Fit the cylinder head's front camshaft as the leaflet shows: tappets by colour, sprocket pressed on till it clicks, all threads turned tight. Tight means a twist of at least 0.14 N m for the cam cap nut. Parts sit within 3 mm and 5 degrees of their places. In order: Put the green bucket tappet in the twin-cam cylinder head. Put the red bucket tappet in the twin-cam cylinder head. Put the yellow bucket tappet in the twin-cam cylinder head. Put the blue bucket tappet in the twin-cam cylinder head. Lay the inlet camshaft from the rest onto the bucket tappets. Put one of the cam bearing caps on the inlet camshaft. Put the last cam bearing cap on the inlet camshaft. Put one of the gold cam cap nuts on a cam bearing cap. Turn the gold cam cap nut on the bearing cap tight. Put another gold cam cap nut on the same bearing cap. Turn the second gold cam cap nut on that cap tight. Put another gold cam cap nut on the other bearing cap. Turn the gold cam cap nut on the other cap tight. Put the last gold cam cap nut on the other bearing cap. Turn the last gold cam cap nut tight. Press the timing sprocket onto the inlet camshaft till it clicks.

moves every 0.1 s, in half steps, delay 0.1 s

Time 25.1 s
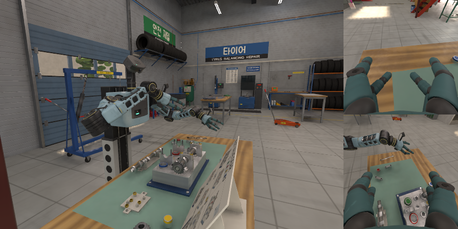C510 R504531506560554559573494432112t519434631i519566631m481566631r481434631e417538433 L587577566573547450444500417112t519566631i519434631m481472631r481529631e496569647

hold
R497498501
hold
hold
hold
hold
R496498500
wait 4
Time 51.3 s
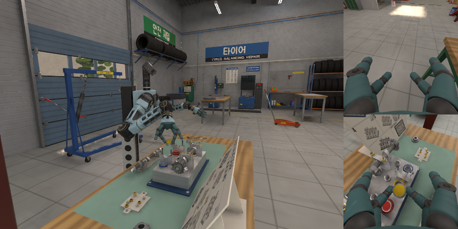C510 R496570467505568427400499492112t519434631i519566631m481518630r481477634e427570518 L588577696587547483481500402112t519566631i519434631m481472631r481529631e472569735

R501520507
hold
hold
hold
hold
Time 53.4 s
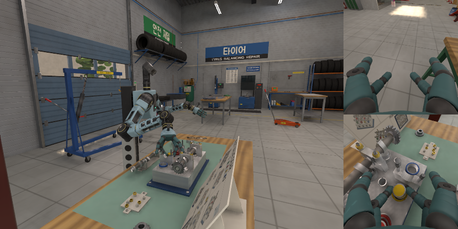C510 R497583459507568427400500491112t519434631i519566631m481517629r481477634e425573522 L588577696587547483481500402112t519566631i519434631m481472631r481529631e472569735

R496512505e496516520
R497512503496500500500e503518519
Re505516515
hold
hold
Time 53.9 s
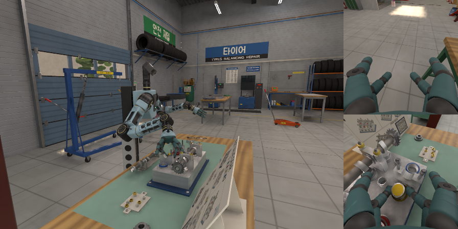C510 R497585459507562422400500491112t519434631i519566631m481517629r481476634e424575526 L588577696587547483481500402112t519566631i519434631m481472631r481529631e472569735

hold
R496488500
R496472500
R497460501
R497456501500502500500
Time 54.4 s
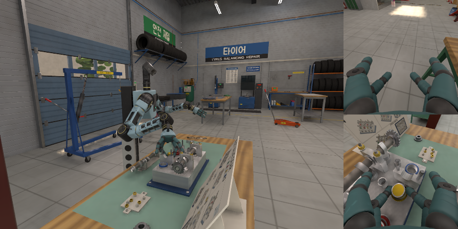C510 R497582459507562422400500491112t519434631i519566631m481517629r481477634e424575526 L588577696587547483481500402112t519566631i519434631m481472631r481529631e472569735

R499468502
hold
hold
hold
hold
R500476500500496500500e502490490
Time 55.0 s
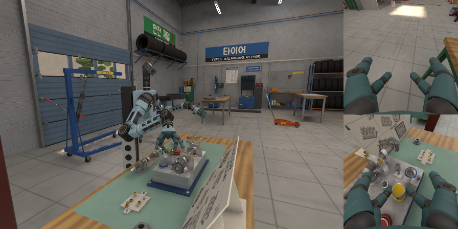C510 R497578459506562422400500492112t519434631i519566631m481517629r481477634e426575524 L588577696587547483481500402112t519566631i519434631m481472631r481529631e472569735

R504454495497492501500e506486481
R523434481496478500500e511480472
R542428466494464500500e516476467
R564424450493448497500e518472466
R574422442493438497500e520468463
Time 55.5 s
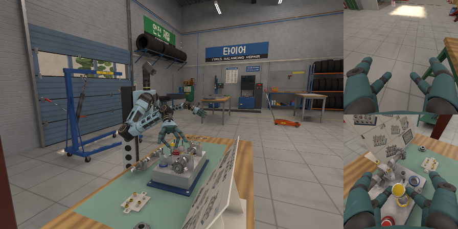C510 R501568456517560422402499479112t519434631i519566631m481517630r481477634e428572520 L588577696587547483481500402112t519566631i519434631m481472631r481529631e472569735

R580420438492430494500e525464461
R583420435492430494500e529458456
R580422438490432492500e533454455
R574426442492436492500
R558438453492448492500
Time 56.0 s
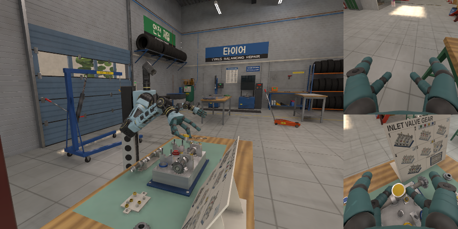C510 R519553443552556436423499437112t519434631i519566631m481518630r481477634e433564511 L588577696587547483480500402112t519566631i519434631m481472631r481529631e472569735

R542452466494462493500
R523472481496478494500
hold
R503494499
hold
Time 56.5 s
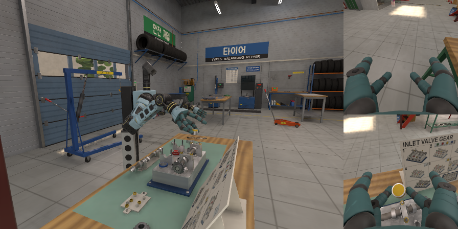C510 R527545438567553447438500422112t519434631i519566631m481518630r481477634e439557506 L588577696587547483481500402112t519566631i519434631m481472631r481529631e472569735

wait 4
R497498503
hold
hold
B499500496
B495501485
B490503468
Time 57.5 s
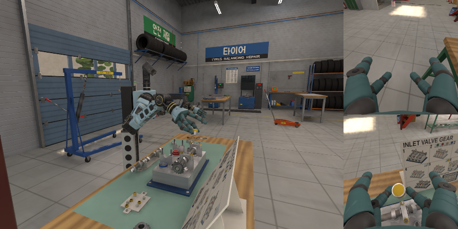C510 R526545437566553447438500422112t519434631i519566631m481518630r481477634e438558506 L588577696587547482480500402112t519566631i519434631m481472631r481529631e472569735

R495496502500500500500 B485505452
R492496503 B482507440
B479508432
B478508428
B479508429
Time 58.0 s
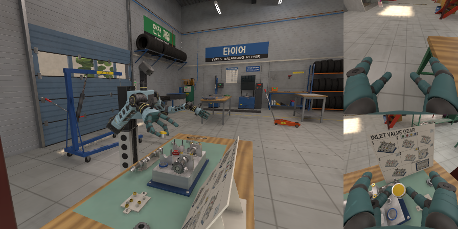C510 R485545428556553436425500434112t519434631i519566631m481518630r481477634e410558510 L590577671582547468464500407112t519566631i519434631m481472631r481529631e483569730

B481507435
B484506445
B487504459
B492502476
hold
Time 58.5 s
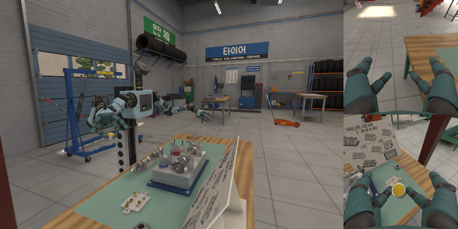C510 R432545426541553426413500451112t519434631i519566631m481518630r481477634e377557522 L587577641573547451445500417112t519566631i519434631m481472631r481529631e495569721

hold
hold
hold
hold
hold
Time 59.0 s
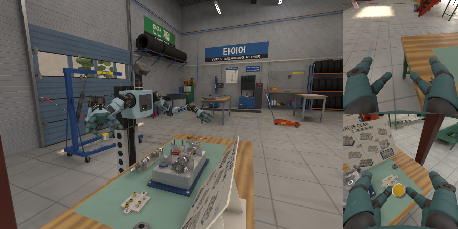C510 R429546426540553425412500452112t519434631i519566631m481518630r481477634e375557523 L587577638573547450443500418112t519566631i519434631m481472631r481529631e496569721

hold
hold
R504522502
R509550499
R514590497
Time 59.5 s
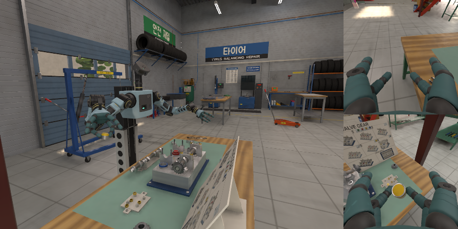C510 R429546426540553425412500453112t519434631i519566631m481518630r481477634e375558523 L587577639573547450443500418112t519566631i519434631m481472631r481529631e496569721

R519618495e499538528
R524640495e500540530
R526650495e506540528
R526650495500498500500e512538524
R523640497e517534518
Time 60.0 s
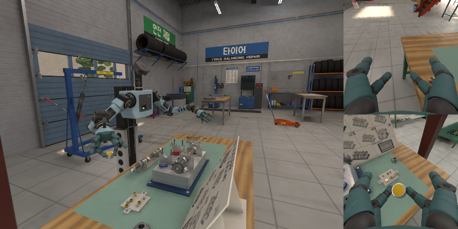C510 R433570424540553425412499453112t519434631i519566631m481518630r481477634e375565529 L587577639573547450443500418112t519566631i519434631m481472631r481529631e496569721

R519614497
R513582499
R508546501
hold
hold
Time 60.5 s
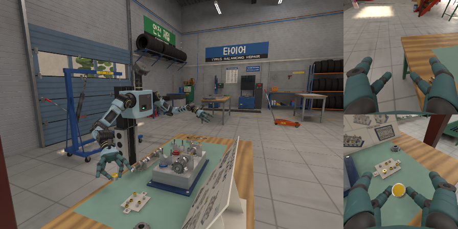C510 R437592423541553426412500452112t519434631i519566631m481518630r481477634e378570531 L587577639573547450443500418112t519566631i519434631m481472631r481529631e496569721

hold
hold
R497512501
R497524501
R499536502
R499538502
